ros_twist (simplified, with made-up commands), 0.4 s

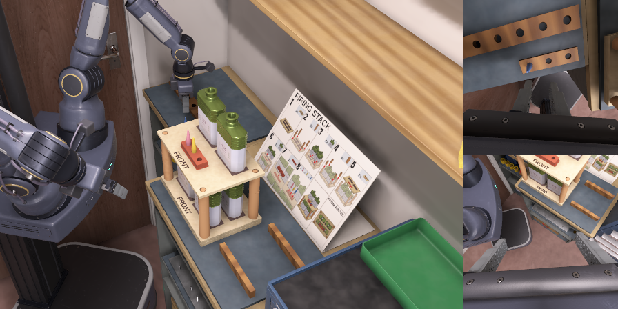R 349 -340 440, 10 54 -84, 98 -18 0, 110. L 346 339 146, -1 0 -100, 35 -94 0, 26. Base. Camera 789 -1114 1300, -14 73 -67, 98 20 1

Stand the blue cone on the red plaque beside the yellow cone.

right_twist: {linear: {x: 0.000, y: 0.001, z: 0.000}, angular: {x: 0.00, y: 0.00, z: 0.00}}
right_gripper: {position: 0.110}
left_twist: {linear: {x: -0.023, y: 0.059, z: -0.109}, angular: {x: 0.01, y: 0.00, z: 0.13}}
left_gripper: {position: 0.026}
cmd_vel: {linear: {x: 0.000, y: 0.000}, angular: {z: 0.000}}
